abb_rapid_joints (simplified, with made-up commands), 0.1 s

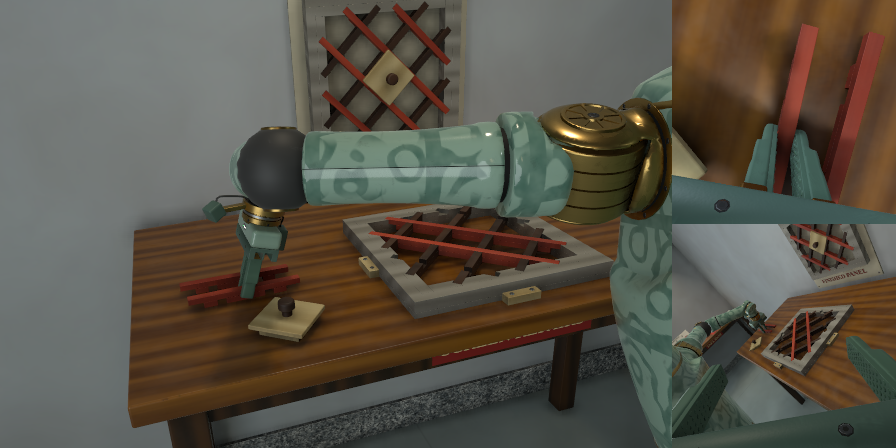R joints 20 51 49 118 -81 110 -43, 382 -350 329, 34 93 -15, 84 -37 -39, 110. L joints 120 84 -120 86 -133 94 82, 440 633 18, -8 29 -95, 97 26 0, 13. Torso joints 183. Base. Camera -433 526 484, 92 -5 -38, -8 -100 -5
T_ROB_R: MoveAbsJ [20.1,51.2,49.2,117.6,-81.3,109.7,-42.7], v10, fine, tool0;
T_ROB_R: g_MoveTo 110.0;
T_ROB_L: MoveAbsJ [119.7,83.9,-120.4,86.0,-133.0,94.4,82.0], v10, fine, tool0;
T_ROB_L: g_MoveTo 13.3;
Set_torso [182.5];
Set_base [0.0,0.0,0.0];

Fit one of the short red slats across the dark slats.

T_ROB_L: MoveAbsJ [120.6,84.2,-119.9,86.3,-133.8,96.1,80.9], v40, fine, tool0;
T_ROB_L: g_MoveTo 0.5;
